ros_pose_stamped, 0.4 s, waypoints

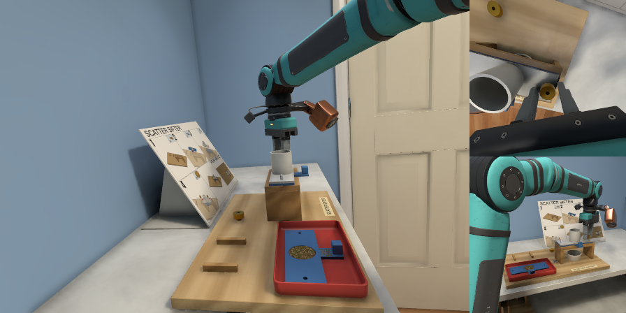R 769 -28 132, 0 1 -100, 99 -15 0, 36. Camera 162 400 279, 90 -41 -16, -43 -90 -10
pose: {position: {x: 0.7686, y: -0.0276, z: 0.1320}, orientation: {x: -0.758, y: -0.652, z: -0.001, w: 0.004}}
gripper: {position: 0.0362}

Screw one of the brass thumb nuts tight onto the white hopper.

pose: {position: {x: 0.7685, y: -0.0267, z: 0.1325}, orientation: {x: -0.340, y: -0.940, z: -0.002, w: 0.001}}
